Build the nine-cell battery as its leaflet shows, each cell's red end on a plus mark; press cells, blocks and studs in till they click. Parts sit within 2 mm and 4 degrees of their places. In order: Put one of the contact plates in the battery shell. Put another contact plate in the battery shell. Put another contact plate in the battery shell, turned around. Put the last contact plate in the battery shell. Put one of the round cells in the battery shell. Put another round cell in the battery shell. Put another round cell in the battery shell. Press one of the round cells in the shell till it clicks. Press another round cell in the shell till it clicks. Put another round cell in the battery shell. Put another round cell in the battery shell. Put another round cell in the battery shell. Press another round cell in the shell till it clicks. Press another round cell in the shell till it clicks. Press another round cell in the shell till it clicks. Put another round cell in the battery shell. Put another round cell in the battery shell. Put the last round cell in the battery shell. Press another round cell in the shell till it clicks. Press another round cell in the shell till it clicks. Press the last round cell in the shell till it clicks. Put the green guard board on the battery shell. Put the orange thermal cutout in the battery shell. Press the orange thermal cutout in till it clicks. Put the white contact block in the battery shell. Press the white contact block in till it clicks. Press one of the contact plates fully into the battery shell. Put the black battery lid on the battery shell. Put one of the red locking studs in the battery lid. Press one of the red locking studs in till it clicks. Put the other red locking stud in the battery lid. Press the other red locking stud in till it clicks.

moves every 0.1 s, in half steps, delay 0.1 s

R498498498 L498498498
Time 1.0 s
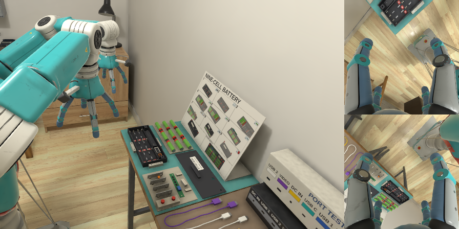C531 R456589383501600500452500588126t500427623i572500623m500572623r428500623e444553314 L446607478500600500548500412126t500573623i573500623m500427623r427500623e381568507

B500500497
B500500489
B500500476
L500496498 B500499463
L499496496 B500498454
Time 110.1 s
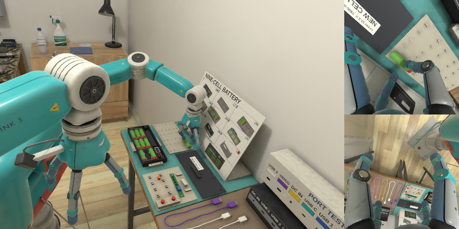C531 R472589328501600500505500600126t500427623i572500623m500572623r428500623e425553275 L537658466500600500409500459022t500518623i596500609m500482623r407500611e474595500

L496534501
L498520498
L498508498
hold
hold
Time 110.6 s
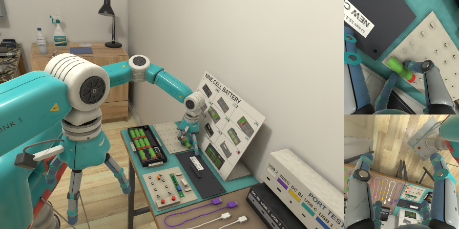C531 R472589328501600500505500600126t500427623i572500623m500572623r428500623e425553275 L537665465500600500409500460022t500518623i596500609m500482623r407500611e474597500

Lt500496500m500504500
Lm500505500
Lt500496500m500505500
Lt500499500m500502499
Lt500496498i499500501m500506497r498500498
Lt500493496i495500504m500511494r501500500
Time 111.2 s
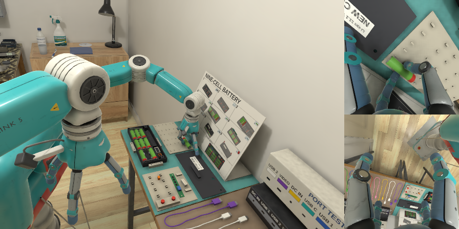C531 R472589328501600500505500600126t500427623i572500623m500572623r428500623e425553275 L537665466500600500409500459016t500515623i596500609m500485623r407500611e474597500

Lt500493496r503500503
L498494500t500493497i495500504m500511495r504500503
L498492500t500493497i495500504r504500503
L500482500i495500504
L498474498500498500500i494500504r503500502
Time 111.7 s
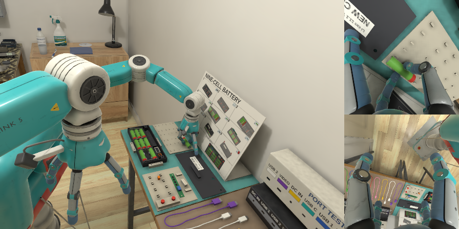C531 R472589328501600500505500600126t500427623i572500623m500572623r428500623e425553275 L537665466500600500409500459014t500514623i589500614m500487623r413500616e474597500

L486464493500488500500i494500504
L474460485500474500500i494500504
L467468481500452500500i494500503r502500501
L462482478500432500500e487472507
L462494476500422500500m500510495r503500501
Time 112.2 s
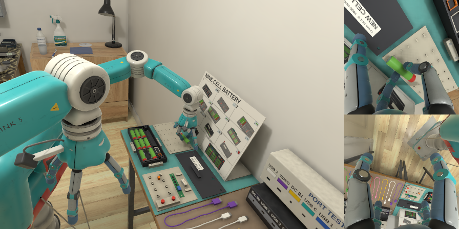C531 R472589328501600500505500600126t500427623i572500623m500572623r428500623e425553275 L532657463500600500419500442014t500514623i582500619m500487623r416500618e472592502

L464496477500418500500i496500502r503500502
L465496481500418500500r504500502
L468496483500420500500
L469496482500420500500
L469498482500418500500e495482497
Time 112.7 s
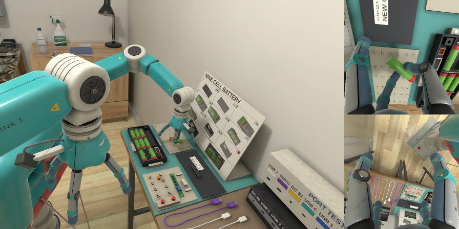C531 R472589328501600500505500600126t500427623i572500623m500572623r428500623e425553275 L522657456500600500487500401014t500514623i576500622m500487623r421500621e469587503

L471498482500418500500r502500501e493476495
L471496482500420500500
L469496482500420500500
L470496484500420500500
L471496482500420500500
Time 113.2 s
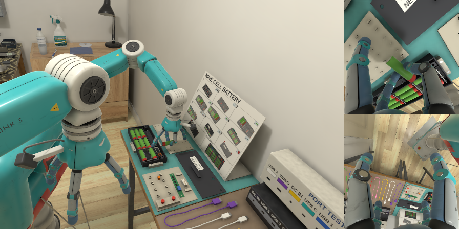C531 R472589328501600500505500600126t500427623i572500623m500572623r428500623e425553275 L515657452500600500559500419014t500514623i576500622m500487623r423500622e467582502

L469496482500418500500
L467498481500418500500e496480491
L467498481500418500500e495476489
L467496479500420500500
L465498479500420500500
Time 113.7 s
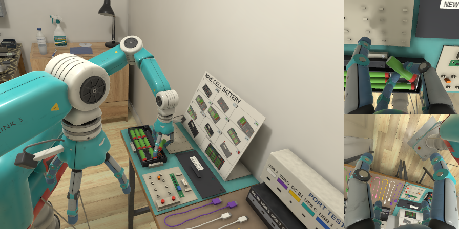C531 R472589328501600500505500600126t500427623i572500623m500572623r428500623e425553275 L506657446500600500598500483014t500514623i576500622m500487623r423500622e466576500

L460502476500420500500
L458504475500424502500
L460506476500452502500
L467508481
L481504490500498500500
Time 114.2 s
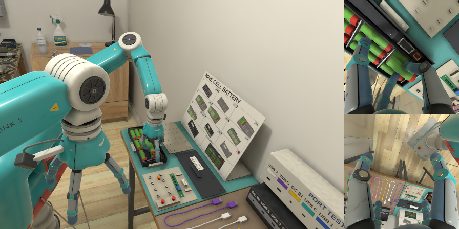C531 R472589328501600500505500600126t500427623i572500623m500572623r428500623e425553275 L496659440500600500592500540014t500514623i576500622m500487623r423500622e466573497

hold
hold
hold
L498504498
L498510498
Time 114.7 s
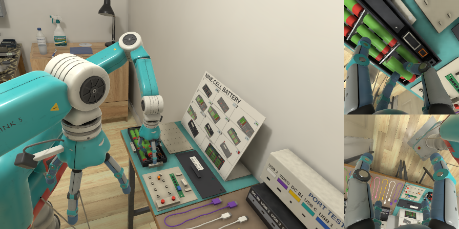C531 R472589328501600500505500600126t500427623i572500623m500572623r428500623e425553275 L495660439500600500592500540014t500514623i576500622m500487623r423500622e467573497

L498512500e504498491
L498510500500498498500e503498493
L498504498
L498502500
L498500500
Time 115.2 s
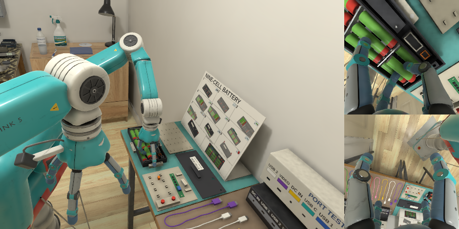C531 R472589328501600500505500600126t500427623i572500623m500572623r428500623e425553275 L495663439500600500591500541014t500514623i576500622m500487623r423500622e467574496

hold
hold
Lt500496498m500505498
L500496500t500501500m500501500
L500494500t500502500m500499500
L498492500t500503500m500497500
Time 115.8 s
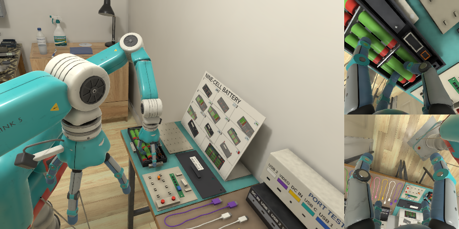C531 R472589328501600500505500600126t500427623i572500623m500572623r428500623e425553275 L495663439500600500591500541016t500515623i576500622m500486623r423500622e467574496

L498486500
L500480500i509500495m500497500r491500495
L516480507t500501500i513500493m500498500r488500493
L527484512i513500492r489500493
L521492510i510500493m500499500r490500493
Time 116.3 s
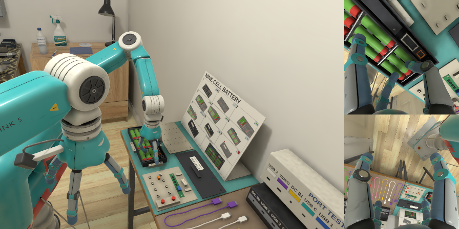C531 R472589328501600500505500600126t500427623i572500623m500572623r428500623e425553275 L498659440500600500591500541022t500518623i587500616m500483623r413500616e466573497

L507496505i507500494r491500493
Li507500495
hold
Lt500496500m500504500r498500498
L502500502m500505500
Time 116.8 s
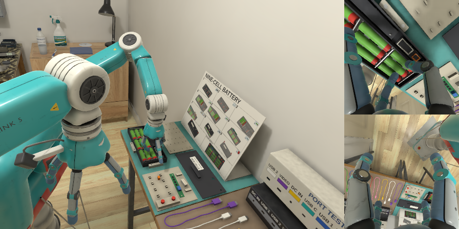C531 R472589328501600500505500600126t500427623i572500623m500572623r428500623e425553275 L499659441500600500591500541021t500517623i595500609m500483623r405500609e466573497

L505504503t500495500i501500499m500505500
L504506501t500495500m500505500
L500506500t500496500m500505500
L498506500t500495500m500505500
L498508500t500495500m500506500
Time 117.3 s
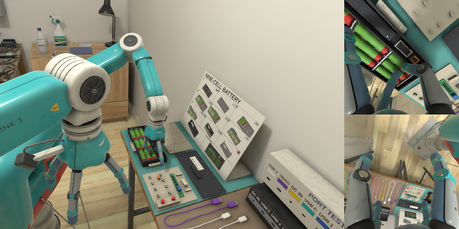C531 R472589328501600500505500600126t500427623i572500623m500572623r428500623e425553275 L500661441500600500591500541006t500509623i596500608m500490623r404500608e467574497

L498520500t500495500m500506500
L498530500t500495500m500506500
L498522500500502500500t500494497i499500501m500510495r501500501
L498518500i497500503m500511493r503500503
L498504500i496500503r504500503
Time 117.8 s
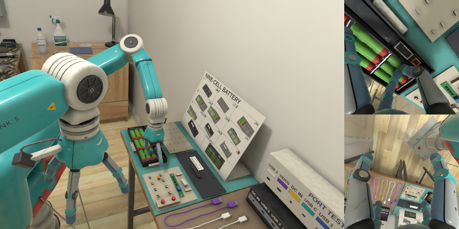C531 R471589328501600500505500600126t500427623i572500623m500572623r428500623e425553275 L500663441501600500592499540000t500506623i596500609m500493624r405500609e468576497

L496486499
L480480492i498500502
L462482484t500495497i499500501r501500501
L453492480t500494496i498500502m500510494r501500501
L455504481t500493496i498500501m500511494r502500502e499486486
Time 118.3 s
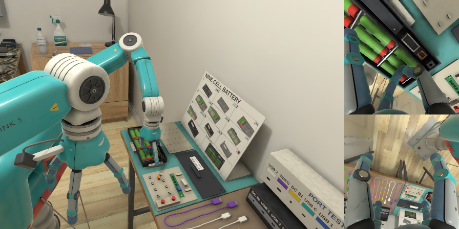C531 R472589328501600500505500600126t500427623i572500623m500572623r428500623e425553275 L494660439500600500592500540000t500504622i592500612m500495623r408500612e467574497

L473520490t500493496i499500501m500513493r502500502
L489532496t500492495i499500501m500514491r502500502
L498524500t500491494i498500501m500514491
L500518502t500495497m500506497
L500502502i499500500r499500499
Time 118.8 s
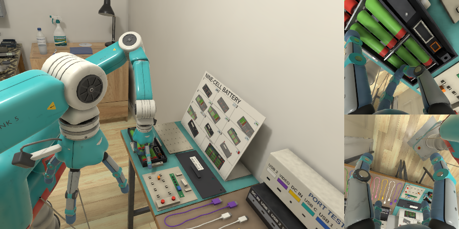C531 R471588328501600500505500600126t500427623i572500623m500572623r428500623e425553275 L490663437501600500592499540000t500506622i589500615m500497621r410500614e467573495

L505486503r498500498
L519484510t500494497r497500498
L532492515t500493497m500509495
L523514511t500493496m500510494
L509530504t500492495m500512493
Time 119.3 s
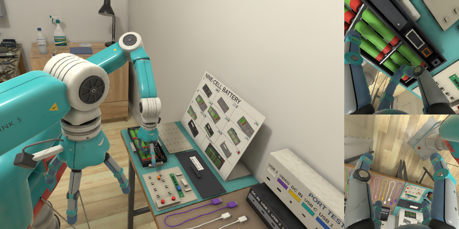C531 R471588328501600500505500600126t500427623i572500623m500572623r428500623e425553275 L494662439500600500592500540000t500505623i589500614m500496622r410500614e467573496

L500522500t500492495i500500501
L500518500t500495498m500507497
L500502500i501500500
L500488500i502500498r498500498
L500484500i503500497
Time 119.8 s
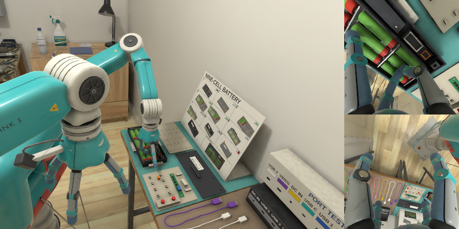C531 R472589328501600500505500600126t500427623i572500623m500572623r428500623e425553275 L495663439500600500592500540000t500505623i590500614m500495622r409500613e468574496

Lt500494497m500509495
Lt500493496i503500497m500511494
Lt500492495m500512493r497500498
L500494498500498500500
L508482488500494500500t500497497i506500495m500506495r497500497
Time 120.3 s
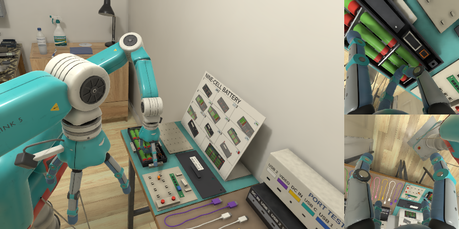C531 R472589328501600500505500600126t500427623i572500623m500572623r428500623e425553275 L495661439500600500591500540000t500504623i589500615m500496623r409500613e467573496

L521470473502486500500t500507500m500495499r496500497
L537476453502460500500t500513501i504500497m500486501r495500496
L550488438500434500500i503500497e529492428
L551498435500422500500i503500497
L548498438500418500500i503500497
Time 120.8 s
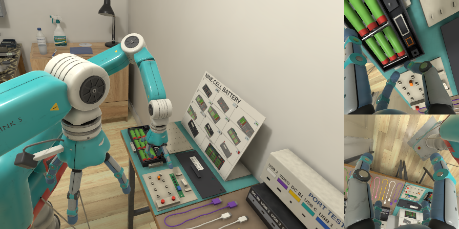C531 R472589328501600500505500600126t500427623i572500623m500572623r428500623e425553275 L505657426500600500566500575020t500517623i592500612m500484623r404500609e473572482

L545498443500418498500i504500496
L543498445500418498500
L545498443500418500500
L546500441502418500500
L548508438502426498500
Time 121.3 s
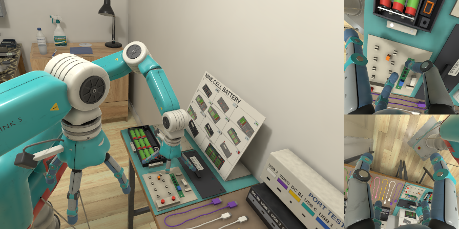C531 R472589328501600500505500600126t500427623i572500623m500572623r428500623e425553275 L518657410500600500494500600023t500518623i592500612m500482623r404500609e478574462

L546514441500436498500
L537516453500462500500
L524516468500488500500
L511508483
L503500495
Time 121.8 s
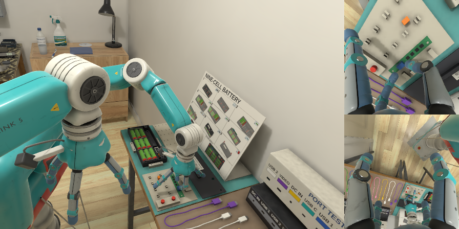C531 R472589328501600500505500600126t500427623i572500623m500572623r428500623e425553275 L527661399499600501464499593023t500518623i592500612m500482623r404500609e480583448

hold
hold
L498510500
L500520500
L500522498
L498516500
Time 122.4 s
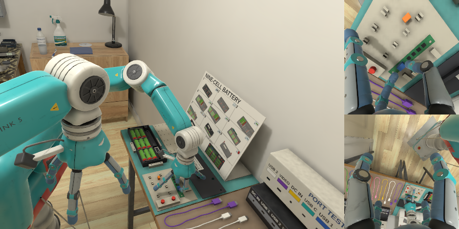C531 R472589328501600500505500600126t500427623i572500623m500572623r428500623e425553275 L527664399500600500465500594023t500518623i592500612m500482623r404500609e481585448

L498508500
hold
L498498500
hold
Lt500495500m500504500
Lm500505500
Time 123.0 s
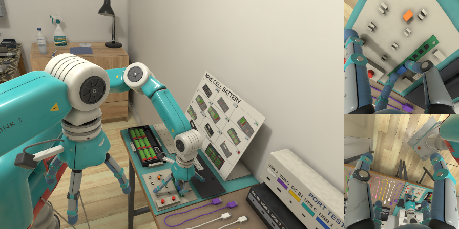C531 R472589328501600500505500600126t500427623i572500623m500572623r428500623e425553275 L527666399500600500465500594021t500517623i592500612m500483623r404500609e481586448

Lm500505500
Lt500497498m500504498
Lt500494496i502500498m500508495r502500502
Lt500491495i499500501m500512493r505500504
Li497500503r507500506
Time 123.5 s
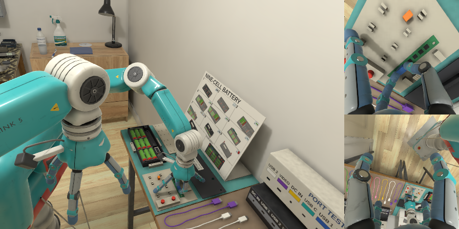C531 R472589328501600500505500600126t500427623i572500623m500572623r428500623e425553275 L527666399500600500465500594014t500513623i591500613m500486622r406500611e481586448

L500494500i496500503
L500492500i496500503r505500504
L498484500i496500502r505500503
L497474503
L491460516500504498500i497500502r503500502
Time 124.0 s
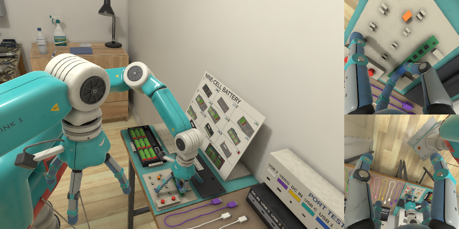C531 R472589328501600500505500600126t500427623i572500623m500572623r428500623e425553275 L527663399500600500465500594014t500513623i584500617m500486622r415500617e481584448

L483454532500512500500i494500503r505500503
L473466555500540500500
L466484571500568500500
L465494573500582498500i496500502r502500501
L468496567498584498500
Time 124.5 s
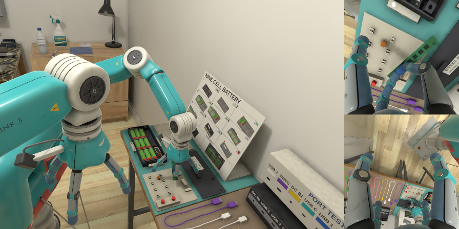C531 R472589328501600500505500600126t500427623i572500623m500572623r428500623e425553275 L520657414501600500509500600014t500513623i578500621m500486622r420500620e478575466

L471496562500584500500
L472496559500584500500r502500501
L473496555500584500500
L473496553498584500500e481502562
L475498553498584500500
